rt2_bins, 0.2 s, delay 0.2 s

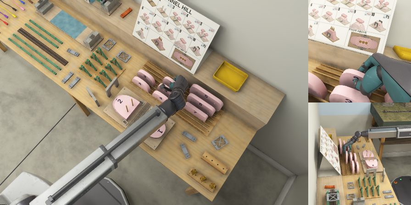R 915 29 86, 8 49 -87, 99 2 10, 11, tips 16 33 121, 21 59 122, 4 60 122, -12 60 119, -27 59 108. Base. Camera 381 -296 1386, 27 23 -93, 66 -76 0

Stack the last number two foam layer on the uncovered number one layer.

0 128 128 134 128 128 128 254 128 129 128 128 128 128 128 127 128 128 128 128 128 128 128 128 128 128
